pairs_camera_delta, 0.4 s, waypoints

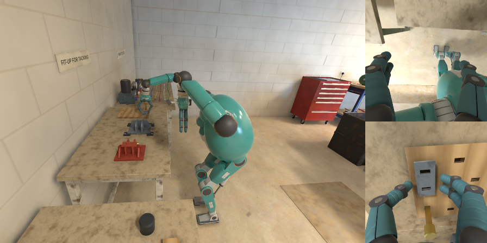R -331 -100 1497, -12 90 42, -99 -6 -15, 52, tips 0 -35 145, 12 34 147, -12 34 147. L -4 8 905, -5 90 43, -10 -43 90, 126, tips 0 75 145, 12 -74 147, -12 -74 147. Base. Camera 619, 5 -90 -43

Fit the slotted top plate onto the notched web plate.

R: position x=+0 y=+14 z=+7 rotation rx=-0.1 ry=-0.1 rz=+0.0 grip=-1 thumb thumb_x=+0 thumb_y=+0 thumb_z=+0 index index_x=+0 index_y=+0 index_z=+0 middle middle_x=+0 middle_y=+0 middle_z=+0 | L: position x=+0 y=+0 z=+0 | base forward=+0 left=+0 turn_left=+0.0
